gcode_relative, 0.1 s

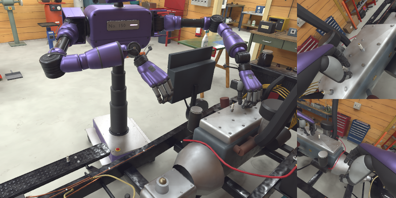R 713 34 1019, -5 31 -95, 96 27 3, 66, tips 26 36 218, 37 128 220, 7 128 219, -22 129 212, -48 132 191. L 858 641 893, -1 1 -100, -98 18 1, 26, tips 26 -56 218, 36 -108 219, 7 -108 219, -22 -109 212, -48 -112 191. Camera 1799 -674 1677, -77 43 -47, 46 88 5

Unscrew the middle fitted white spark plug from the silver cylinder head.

T1 G91 G1 X0.0 Y0.0 Z0.0 A0.0 B0.0 C0.0 S66.2
T2 G91 G1 X-0.5 Y0.8 Z-0.3 A0.2 B0.4 C-3.9 S25.8
